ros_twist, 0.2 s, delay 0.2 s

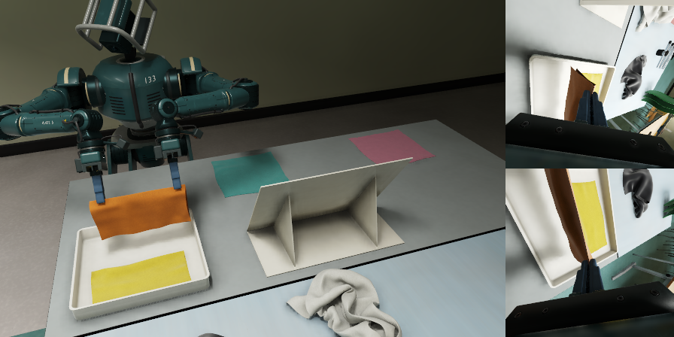R 602 -90 189, 53 3 -84, 84 6 54, 2. L 589 111 191, 53 4 -84, 84 5 54, 2. Base. Camera 1531 134 807, -83 17 -53, 21 98 -2

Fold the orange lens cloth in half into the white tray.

right_twist: {linear: {x: 0.189, y: -0.032, z: -0.013}, angular: {x: 0.00, y: -0.30, z: 0.03}}
right_gripper: {position: 0.001}
left_twist: {linear: {x: 0.185, y: -0.028, z: -0.016}, angular: {x: 0.02, y: -0.31, z: 0.04}}
left_gripper: {position: 0.000}
cmd_vel: {linear: {x: 0.000, y: 0.000}, angular: {z: 0.00}}
